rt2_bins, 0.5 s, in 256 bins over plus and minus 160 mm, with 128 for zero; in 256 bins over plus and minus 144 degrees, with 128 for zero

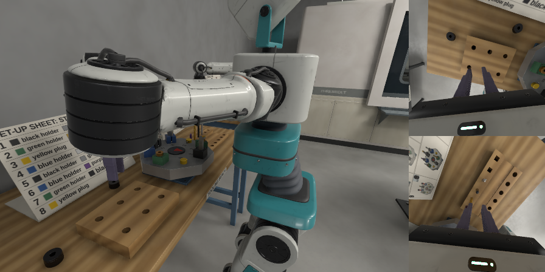R 465 -318 174, 0 0 -100, -90 -43 0, 28. L 364 361 192, 0 0 -100, 42 -91 0, 30. Base. Camera -45 691 472, 40 -85 -35, -90 -43 2

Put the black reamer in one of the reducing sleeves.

0 141 104 100 128 128 121 200 128 128 128 128 128 128 195 128 128 128
